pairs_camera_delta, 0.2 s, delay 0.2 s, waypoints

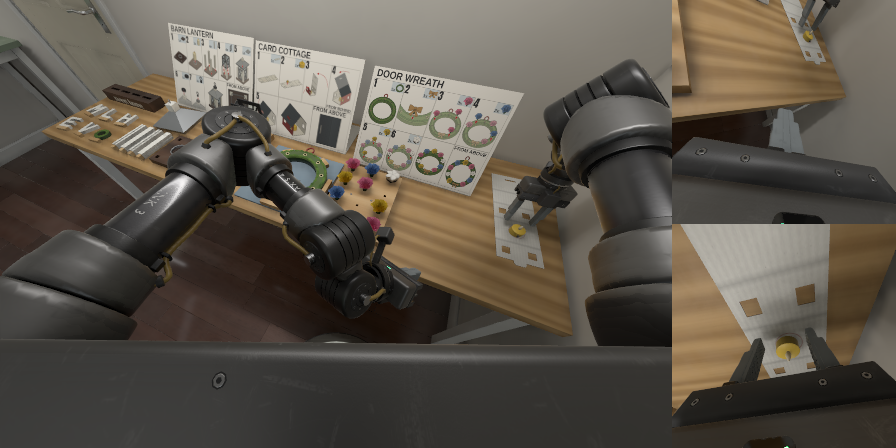R 545 -16 660, -7 72 69, 95 27 -18, 58. L 169 109 487, 74 6 67, 59 42 -69, 0. Base. Camera 1351, 0 -55 -83

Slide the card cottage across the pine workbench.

R: position x=+8 y=-21 z=+12 rotation rx=+0.7 ry=+0.3 rz=+0.1 | L: position x=+0 y=+0 z=+0 | base forward=+0 left=+0 turn_left=+0.0
